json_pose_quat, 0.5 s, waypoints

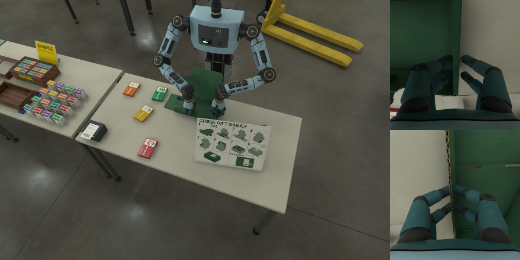R 438 -77 849, 0 1 -100, -99 11 0, 0, tips 19 -8 127, 19 4 126, -19 5 126, -19 -7 127. L 404 108 862, 0 -8 -100, 9 99 -8, 13, tips 18 19 129, 19 -10 128, -19 -10 127, -19 19 129. Base. Camera 1423 317 2190, -52 -20 -83, -29 96 -4
{"right": {"position": [0.438, -0.077, 0.849], "rotation": [0.003, -0.668, 0.745, 0.001], "gripper": 0.000, "thumb": [0.019, -0.008, 0.127], "index": [0.019, 0.004, 0.126], "middle": [-0.019, 0.005, 0.126], "ring": [-0.019, -0.007, 0.127]}, "left": {"position": [0.404, 0.108, 0.862], "rotation": [0.000, 0.045, 0.998, -0.038], "gripper": 0.013, "thumb": [0.018, 0.019, 0.129], "index": [0.019, -0.010, 0.128], "middle": [-0.019, -0.010, 0.127], "ring": [-0.019, 0.019, 0.129]}, "base": [0.000, 0.000, 0.000]}

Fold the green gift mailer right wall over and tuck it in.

{"right": {"position": [0.436, -0.077, 0.840], "rotation": [0.000, -0.668, 0.744, 0.001], "thumb": [0.019, 0.007, 0.119], "index": [0.019, -0.017, 0.112], "middle": [-0.019, -0.017, 0.113], "ring": [-0.019, 0.018, 0.111]}, "left": {"position": [0.406, 0.121, 0.897], "rotation": [-0.007, 0.045, 0.991, -0.125], "gripper": 0.015, "thumb": [0.018, 0.015, 0.131], "index": [0.019, -0.016, 0.131], "middle": [-0.019, -0.015, 0.131], "ring": [-0.019, 0.014, 0.131]}, "base": [0.000, 0.000, 0.001]}
